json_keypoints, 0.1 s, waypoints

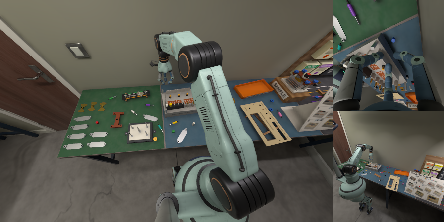R 597 159 145, -16 -5 -99, 58 -82 -5, 28, tips 0 -22 147, 19 11 147, -19 11 146. Base. Head -5 60. Camera 34 204 713, 50 -4 -87, -9 -100 0
{"arm": {"points": [615.5, 165.0, 263.3, 582.9, 178.3, 146.1, 610.5, 139.3, 143.7], "thumb": [0.0, -22.3, 146.9], "index": [18.6, 11.2, 146.9], "middle": [-18.8, 11.1, 146.4]}, "base": [0.0, 0.0, 0.000], "head": [-0.087, 1.049]}

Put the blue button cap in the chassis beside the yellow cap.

{"arm": {"points": [623.4, 161.3, 198.0, 590.9, 174.6, 80.8, 618.4, 135.7, 78.4], "thumb": [0.0, -22.4, 146.9], "index": [18.9, 10.4, 146.0], "middle": [-18.2, 10.2, 146.2]}, "base": [-0.5, 0.0, 0.000], "head": [-0.090, 1.046]}
